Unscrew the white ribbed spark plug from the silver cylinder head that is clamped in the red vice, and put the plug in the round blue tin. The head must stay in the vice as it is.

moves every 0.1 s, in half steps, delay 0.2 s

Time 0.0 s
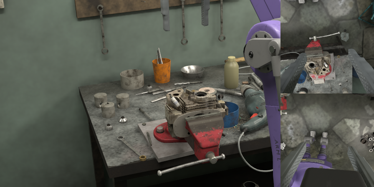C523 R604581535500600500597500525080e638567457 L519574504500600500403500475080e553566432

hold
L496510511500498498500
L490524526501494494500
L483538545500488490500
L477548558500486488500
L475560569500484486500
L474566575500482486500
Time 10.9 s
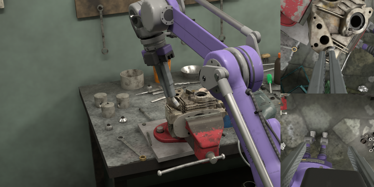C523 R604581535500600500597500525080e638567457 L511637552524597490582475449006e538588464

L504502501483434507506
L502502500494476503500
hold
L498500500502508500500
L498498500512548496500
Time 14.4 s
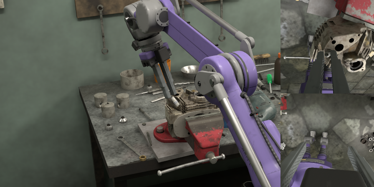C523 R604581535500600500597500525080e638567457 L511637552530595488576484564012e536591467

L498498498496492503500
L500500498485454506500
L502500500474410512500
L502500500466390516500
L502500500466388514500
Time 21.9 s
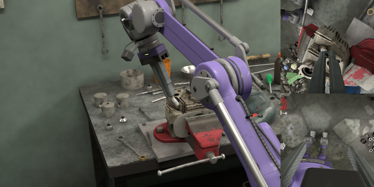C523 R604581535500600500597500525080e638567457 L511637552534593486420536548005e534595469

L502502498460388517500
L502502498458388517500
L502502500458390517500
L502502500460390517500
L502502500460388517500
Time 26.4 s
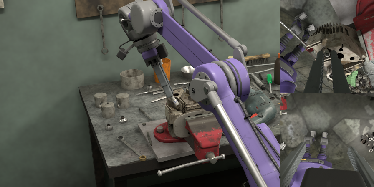C523 R604581535500600500597500525080e638567457 L511637552535592486534502594012e533597470

L500500500525564490500
L500500500508522497500
hold
L500500500500500500500
L500500500500500500488
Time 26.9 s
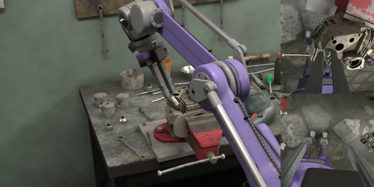C523 R604581535500600500597500525080e638567457 L511637552535593486574482565012e533597470

hold
hold
hold
L500500500498492500500
L500502500483454507500
L500502500466414516500
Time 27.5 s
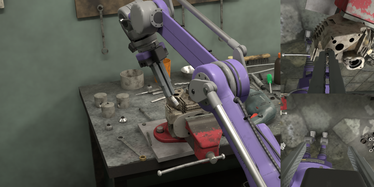C523 R604581535500600500597500525080e638567457 L511637552536592486572482567005e533597470

L500502500458394519500
L500502500458390519500
L500502500458390517500
L500502500458390517500
L500502500458388517500
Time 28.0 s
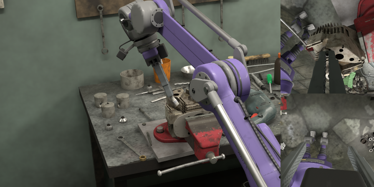C523 R604581535500600500597500525080e638567457 L511637552535593486489520597005e533597470

L500502500458388519500
L500500500458390519500
L500500500458390519500
L500500498458390517500
L500500498458390517500
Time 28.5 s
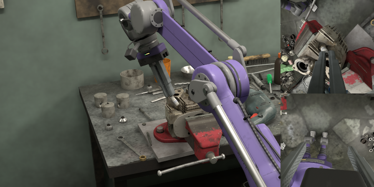C523 R604581535500600500597500525080e638567457 L511637552535593486411538527005e533597471

L502500498458390517500
L502500498457390519500
L502500498457390519500
L502500500458390517500
L502500500458390517500
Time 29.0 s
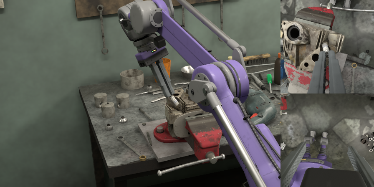C523 R604581535500600500597500525080e638567457 L510637552535593485434513426005e533597471

L502500500458390517500
L502500500458390517500
L502500500458388519500
L502500500460388519500
L502500500460390519500
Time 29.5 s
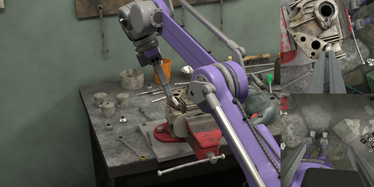C523 R604581535500600500597500525080e638567457 L510637552535592485532473409005e533598471

L502500500460390517500
L502500502458388517500
L502500502458388519500
L502500502462398518510
L502502500478436512507
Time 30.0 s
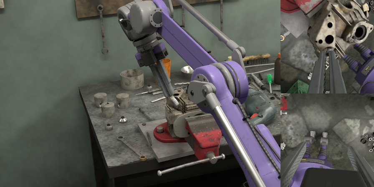C523 R604581535500600500597500525080e638567457 L510636552535592485591462485005e533598471

L502502500492476503500
L502502500498496500500
L498500500502508500500
L498498500517548493500
L498498500534588486500
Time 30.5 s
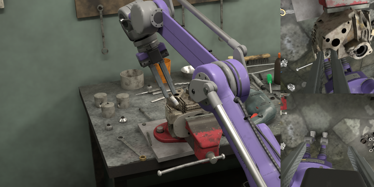C523 R604581535500600500597500525080e638567457 L511637552535592485592469526012e533597470

L500500500540606483500
L500500500542610481500
L500500502542610481500
L500500500542610483500
L500500500542610483500
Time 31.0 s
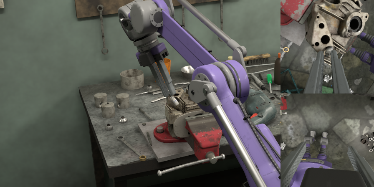C523 R604581535500600500597500525080e638567457 L510636552535593486564465431012e533598471

L500500500542610483500
L500500500542610483500
L500500500540612483500
L500500500540612483500
L500500500542610481500
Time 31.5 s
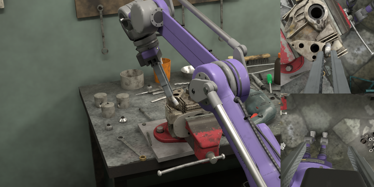C523 R604581535500600500597500525080e638567457 L510636552534593486465498406012e533597471

L500500500542610481500
L500500500542610483500
L500500500542610483500
L500500500540612483500
L500500500540612483500
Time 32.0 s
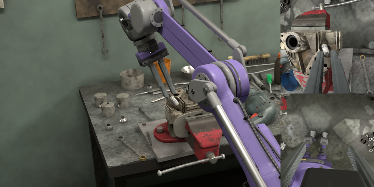C523 R604581535500600500597500525080e638567457 L511636552535593486407533488012e533597470

L500500500542610483500
L500500498542610483500
L500500498542610483500
L500500500540610483500
L500500502540610483500
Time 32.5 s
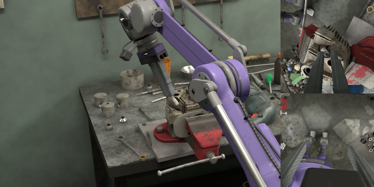C523 R604581535500600500597500525080e638567457 L511636552534593486453530583012e533597470

L500500502542612483500
L500500500542612483500
L500500498540610483500
L500500500538602484500
L500500500525564490500
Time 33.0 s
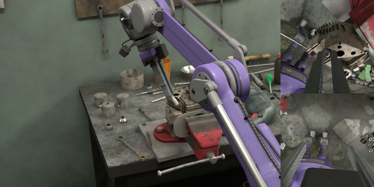C523 R604581535500600500597500525080e638567457 L511636552534593486553494584012e533597470

L500500500510524496500
L500500500
hold
L500500500498498500488
hold
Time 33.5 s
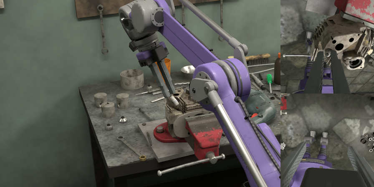C523 R604581535500600500597500525080e638567457 L511636552534593486575482564012e534596470

L500500500500500500500
hold
L500500500498492500500
L500500500483454507500
L500502500466414514500
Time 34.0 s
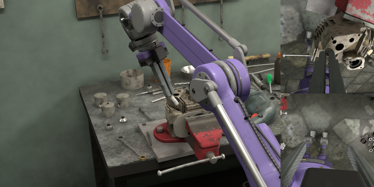C523 R604581535500600500597500525080e638567457 L510636552534593486573483566005e533596470

L500502500460394517500
L500502500458390519500
L500502500458390519500
L500500500460390517500
L500500500460388517500
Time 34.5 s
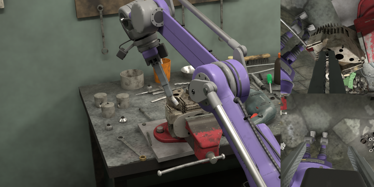C523 R604581535500600500597500525080e638567457 L511636552534593485489520597005e533597471

L500500500460388519500
L500500500458390519500
L500500500458390517500
L500500500460390517500
L500502500460390519500
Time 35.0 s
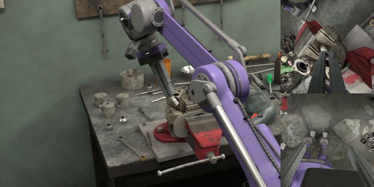C523 R604581535500600500597500525080e638567457 L510636552534593485415537537005e533597471

L500502500458388519500
L502502500458388519500
L502502500458390517500
L502502500458390517500
L502500500458390517500
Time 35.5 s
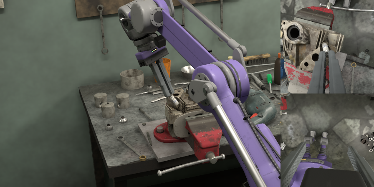C523 R604581535500600500597500525080e638567457 L510636552534593486434513426005e533597471

L502500500460390519500
L502500500460390519500
L502500500460388517500
L500500500460388517500
L500500500460390517500
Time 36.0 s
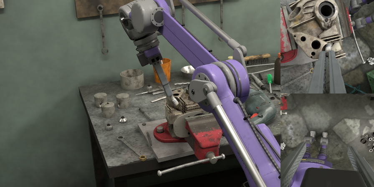C523 R604581535500600500597500525080e638567457 L510636552534593485532474409005e533597471

L502500500460390519500
L500500502460388519500
L500500502458388519500
L500500500462396516510
L500502500478436512507
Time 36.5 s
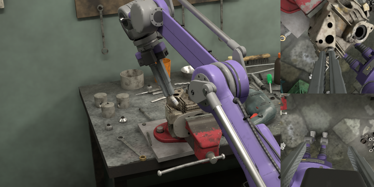C523 R604581535500600500597500525080e638567457 L510636552535593485593464495005e533598471

L500502500493478505500
hold
L500498500502508500500
L500498500517546493500
L500500500532586485500
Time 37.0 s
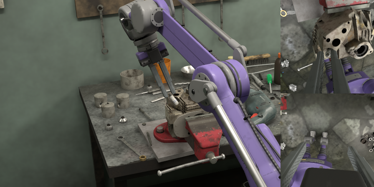C523 R604581535500600500597500525080e638567457 L510636552534593485593470523012e533597471

L500500500540606481500
L498500500540610483500
L498500500540610483500
L500500500542610483500
L500500500542610481500
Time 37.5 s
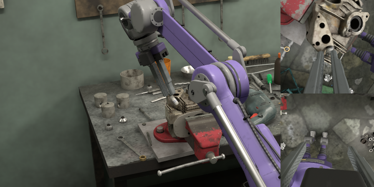C523 R604581535500600500597500525080e638567457 L510636552534593485564466431012e533598471

L500500500540612483500
L500500500540612483500
L500500500540610483500
L500500500540610483500
L500500500540610483500
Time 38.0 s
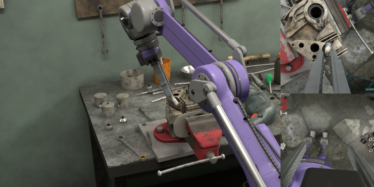C523 R604581535500600500597500525080e638567457 L510636552534593486465498406012e533597471

L500500500540610481500
L500500500540612481500
L500500500540612483500
L500500500540610483500
L500500500540610483500
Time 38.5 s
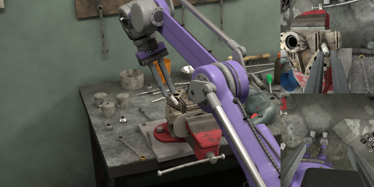C523 R604581535500600500597500525080e638567457 L510636552534593485406532488012e533597471

L500500500540610483500
L500500500540610483500
L500500500540612481500
L500500500540612481500
L500500500542610483500
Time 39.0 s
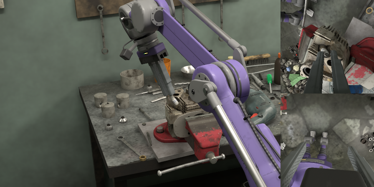C523 R604581535500600500597500525080e638567457 L510636552534593485453530583012e533598471

L500500500542610483500
L500500500540610483500
L500500500540610483500
L500500500538604484500
L500500500523566490500
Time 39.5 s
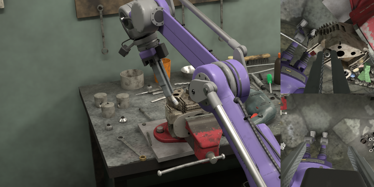C523 R604581535500600500597500525080e638567457 L510636552534593486552494585012e533597470

hold
hold
L500500500500500500500
hold
L500500500500500500488
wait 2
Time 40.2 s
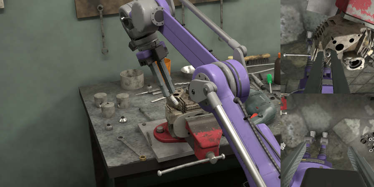C523 R604581535500600500597500525080e638567457 L510636552533593486574484565012e533597471

hold
L500500500498492500500
L502502500485454506500
L502502500470412515500
L502502500462392518500
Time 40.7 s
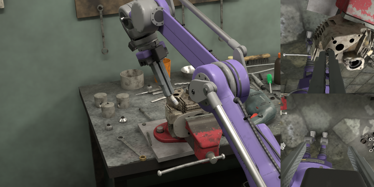C523 R604581535500600500597500525080e638567457 L510636552534593486569485570005e533596470

L502502500460388517500
L502502500460388517500
L500502500460388517500
L500502500460388517500
L500502500460388517500
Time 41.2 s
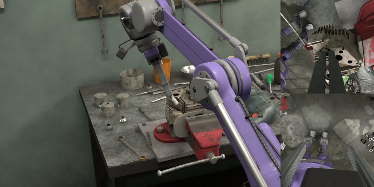C523 R604581535500600500597500525080e638567457 L510636552533593486488518598005e534596470

L502502500460388517500
L502502500460386517500
L502502500460388517500
L502502500460388517500
L502502500460388517500
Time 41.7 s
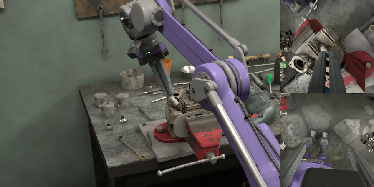C523 R604581535500600500597500525080e638567457 L510636552534593486408536516005e533596470

L502502500460388517500
L502502500460388517500
L502502500460388517500
L502502500460388517500
L502500500458388517500
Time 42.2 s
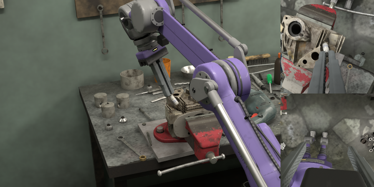C523 R604581535500600500597500525080e638567457 L510636552534593487442509419005e534596470

L502500500460388517500
L500500500462388516500
L500500500462388516500
L500500500460388517500
L502500500460388517500
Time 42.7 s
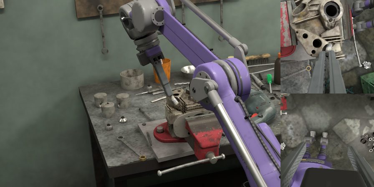C523 R604581535500600500597500525080e638567457 L510636552533593486542472414005e534596470

L502500500462388516500
L502502500462388516500
L502502500464396516510
L502502500475436510507
L502502500490478504500
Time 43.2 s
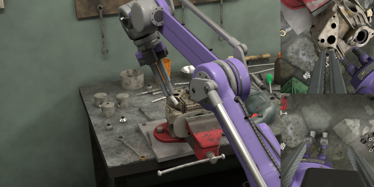C523 R604581535500600500597500525080e638567457 L510636552534593487594467506005e534596470

hold
L500500500504508499500
L498498500517546493500
L498498500532588487500
L498500500538608486500
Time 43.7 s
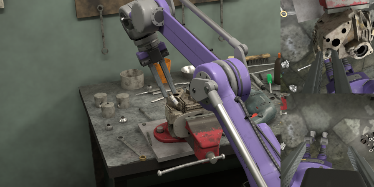C523 R604581535500600500597500525080e638567457 L510636552534593487593469519012e534596470

L500500500540610485500
L502500500540610483500
L500500500540612483500
L498500500538612484500
L500500500538612484500
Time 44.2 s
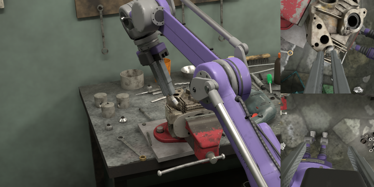C523 R604581535500600500597500525080e638567457 L510636552533593487556469423012e534596470

L500500500540612483500
L500500500540610483500
L500500500540610483500
L500500500540612483500
L500500500540612483500
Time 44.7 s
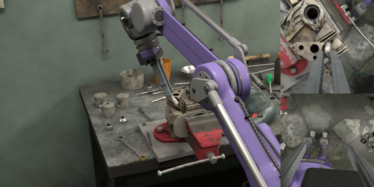C523 R604581535500600500597500525080e638567457 L510636552533593487456503410012e534596470

L500500500540612483500
L500500500540610483500
L500500500540610485500
L500500500540612485500
L500500500538612484500
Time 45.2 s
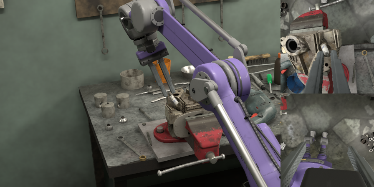C523 R604581535500600500597500525080e638567457 L510636552534593487406534498012e534596470

L500500500538612484500
L500500500540612483500
L500500500540610483500
L500500500540610483500
L500500500540612483500
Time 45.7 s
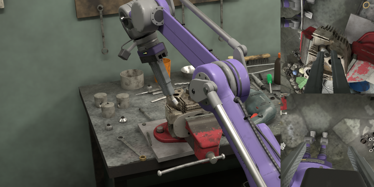C523 R604581535500600500597500525080e638567457 L510636552533593486453529583012e533597470

L500500500540612483500
L500500500540610483500
L500500500538602486500
L500500500525564490500
L500500500508524497500
